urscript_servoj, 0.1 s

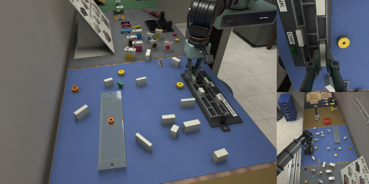R joints 42 93 97 108 0 -93 -42, 545 -442 42, 0 0 -100, 0 -100 0, 11. Torso joints 567. Base. Camera 1093 -734 480, -74 11 -66, 17 98 -2
servoj([0.7290, 1.6225, 0.097, 0.108, 0.0027, -1.6229, -0.7322])
rq_move(225)
set_torso([0.567])
set_base([0.000, 0.000, 0.0000])

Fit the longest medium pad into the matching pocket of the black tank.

rq_move(196)
